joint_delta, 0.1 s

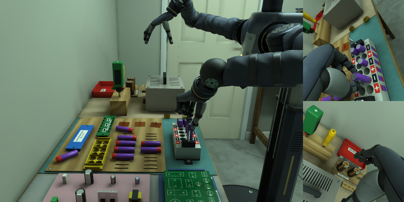R joints 100 47 -71 121 -106 98 -110, 484 -156 287, 0 0 -100, 100 0 0, 96, tips 15 -12 123, 21 106 124, 4 106 125, -13 107 122, -28 104 102. L joints 63 98 -75 125 117 -50 -61, 362 328 93, 10 -1 -99, -30 95 -4, 5, tips 15 -33 124, 15 -62 126, 7 -44 67, -10 -42 60, -21 -40 55. Torso joints 687. Base. Camera 443 1026 430, 6 -93 -35, -100 -6 1

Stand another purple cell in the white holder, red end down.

R500500500501500500500500 L500502499499505501496495t500495499i501505499m500500499r500500500l500499500 B500500500
